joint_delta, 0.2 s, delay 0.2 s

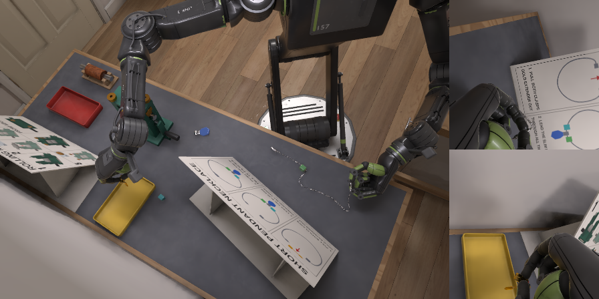R joints 61 86 -64 85 51 -81 81, 407 -668 987, 0 -1 -100, 19 -98 1, 0, tips 17 37 106, 19 55 109, 6 44 63, -10 43 56, -22 42 51. L joints 29 22 -39 99 64 -43 92, 503 -55 971, -5 -100 0, -80 4 60, 0, tips 17 -39 106, 19 -51 108, 7 -45 63, -10 -42 56, -22 -42 51. Torso joints 448. Base. Camera 778 -302 1871, -43 -7 -90, 10 99 -12

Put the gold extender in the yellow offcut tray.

Rt502519489i505479482m500500500r500500500l500499500 Lt503481487i505519485m500500500r500500500l501500500
